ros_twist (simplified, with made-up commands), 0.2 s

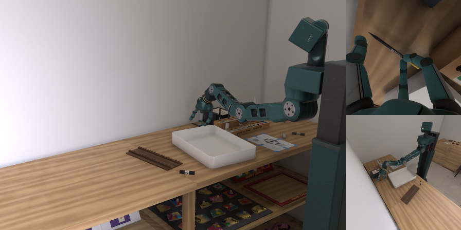R 760 -78 39, 14 1 -99, -99 -6 -14, 57, tips 0 -93 150, 8 4 152, -7 4 153. Base. Camera -838 1275 747, 77 -56 -30, -58 -81 0

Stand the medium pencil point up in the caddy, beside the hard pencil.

twist: {linear: {x: 0.000, y: 0.002, z: 0.003}, angular: {x: 0.00, y: 0.00, z: 0.00}}
gripper: {position: 0.042}
thumb: {thumb_x: 0.000, thumb_y: 0.000, thumb_z: 0.000}
index: {index_x: 0.000, index_y: 0.000, index_z: 0.000}
middle: {middle_x: 0.000, middle_y: 0.000, middle_z: 0.000}
cmd_vel: {linear: {x: 0.000, y: 0.000}, angular: {z: 0.00}}
